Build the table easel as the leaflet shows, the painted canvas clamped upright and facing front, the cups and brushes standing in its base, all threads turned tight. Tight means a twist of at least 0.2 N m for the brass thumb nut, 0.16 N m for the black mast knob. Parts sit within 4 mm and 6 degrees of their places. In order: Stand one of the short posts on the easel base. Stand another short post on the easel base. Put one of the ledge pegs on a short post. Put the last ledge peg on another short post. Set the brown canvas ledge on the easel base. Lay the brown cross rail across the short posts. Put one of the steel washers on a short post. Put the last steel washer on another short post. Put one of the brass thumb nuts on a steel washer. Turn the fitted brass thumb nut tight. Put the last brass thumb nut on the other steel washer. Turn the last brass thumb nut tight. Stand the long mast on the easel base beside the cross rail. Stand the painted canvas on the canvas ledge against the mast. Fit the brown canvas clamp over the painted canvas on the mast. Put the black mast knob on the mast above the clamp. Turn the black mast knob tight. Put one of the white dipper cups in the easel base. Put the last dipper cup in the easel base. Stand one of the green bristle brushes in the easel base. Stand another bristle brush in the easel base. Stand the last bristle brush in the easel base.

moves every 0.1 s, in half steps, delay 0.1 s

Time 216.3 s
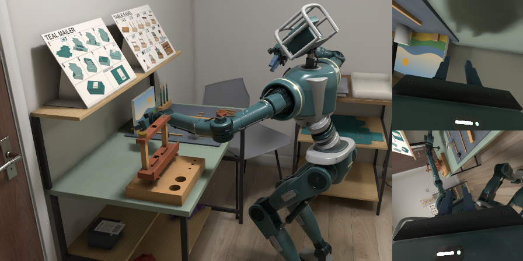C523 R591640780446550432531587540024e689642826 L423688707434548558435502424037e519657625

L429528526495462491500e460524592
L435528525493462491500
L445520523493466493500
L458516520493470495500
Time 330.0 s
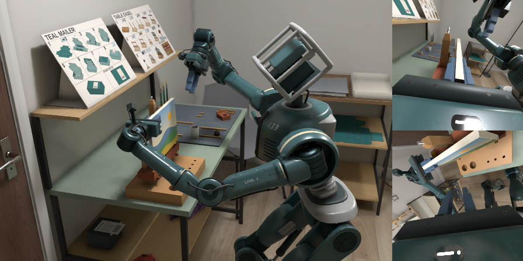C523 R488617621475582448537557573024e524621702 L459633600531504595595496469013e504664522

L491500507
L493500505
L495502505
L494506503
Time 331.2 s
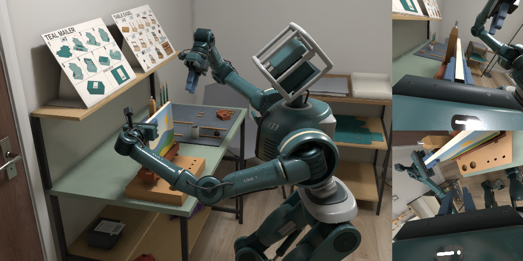C523 R488617621475582448537557573024e524621702 L456638601530504595595495470013e504664524

L500510500e503510506
L498512500
L498510500
L500500500
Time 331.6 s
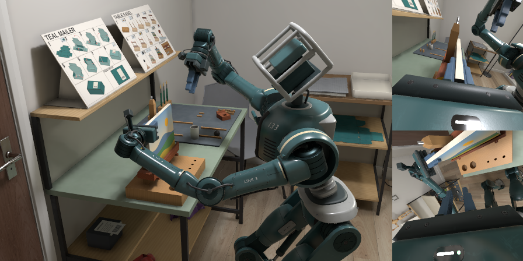C523 R488617621475582448537557573024e524621702 L455640601530505595595495470013e504665525

hold
hold
hold
hold
hold
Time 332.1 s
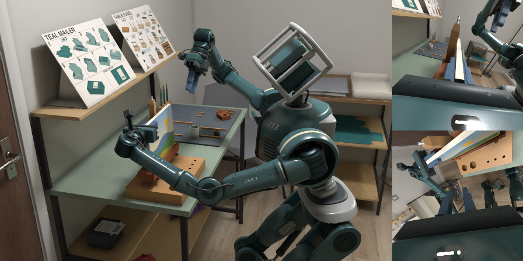C523 R488617621475582448537557573024e524621702 L455640601530505595595495470013e504665525

L500500500500500500519
hold
hold
hold
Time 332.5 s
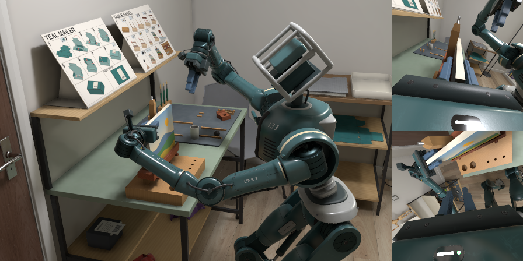C523 R488617621475582448537557573024e524621702 L455640601530505595595494470031e504665525

L500496500
L499484496
L497472492
L496464488
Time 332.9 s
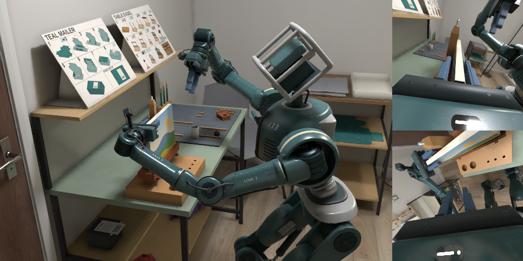C523 R488617621475582448537557573024e524621702 L455638601530505595595494470032e504664525

L496464488
L496464488
L497468490
L499478494
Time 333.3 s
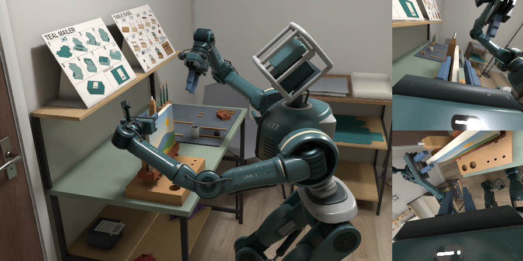C523 R488617621475582448537557573024e524621702 L454630599530505595595494470032e503659524

L500492498
hold
hold
R501524538502504498540 L502496455
R500548579502508498540 L506492408
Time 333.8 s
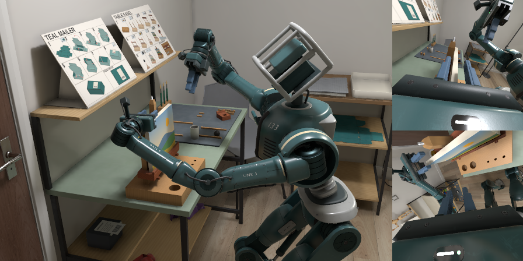C523 R488617621475582448537557573024e524621702 L454628598530505595595494470032e502657524

R503558596503508496539 L511498388
R504558594503508496500 L520508392498496500500
R504558594503510496500 L525520396492488501500e536542419
R505558596503510496500 L532530403486478500500e547548409
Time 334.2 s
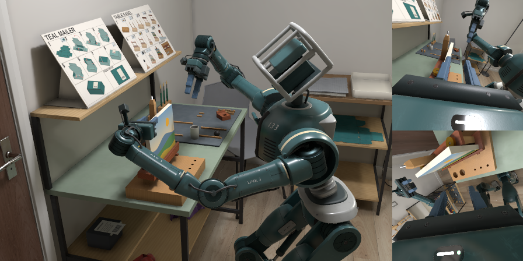C523 R489628639474583451542555572056e536631712 L456628577528505596596494472032e505661511

R507558596505510495500 L536538408482474498500e558546406
R509558596505512495500 L541546412480472499500
R511558595507512495500 L545550415482472500500
R513556595507512495500 L550556421482474500500
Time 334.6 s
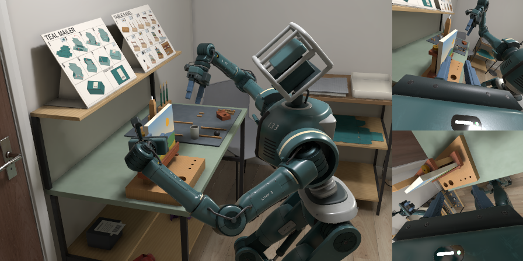C523 R490641659473585455550552569068e554639720 L464636557510517598599492491032e517670490

R513556595507512495500 L552558423484476498500
R515554597507512495500 L555560424486476498500
R517554597507512493500 L555562426488478500500e611520437
R519552596507512493500e556512499 L555562430488478500500e614512445
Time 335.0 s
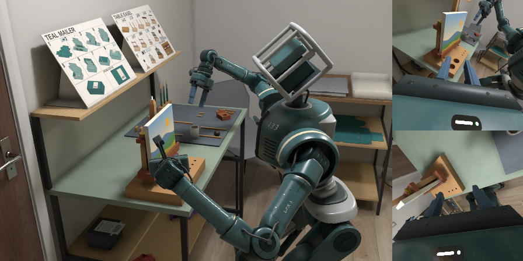C523 R493653679473588462557547567068e570642722 L475648541491529595599491512032e538676472

R520550594507512493500 L554562434488480500500e617502452
R522546592507512493500 L554560438488482500500e616494461
R522546592509512493500 L556560438490484499500e607514484
R524546594511512492500 L556562438490484499500e594546512
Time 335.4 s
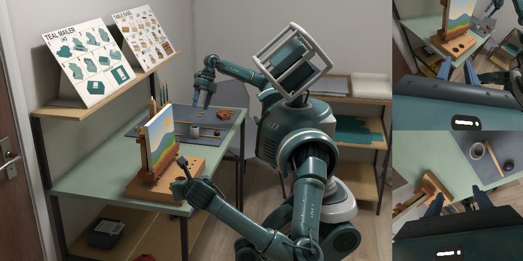C523 R498663699474591468565541564068e581644722 L486661526477537590596493528032e563677462

R527544595511514492500 L558566436490482499500e592558526
R531544597509514491500 L560568434490480501500e595554534
R533542599509512491500 L560568434490480501500e592550542
R535540598511512491500 L560568436492482499500e585546551
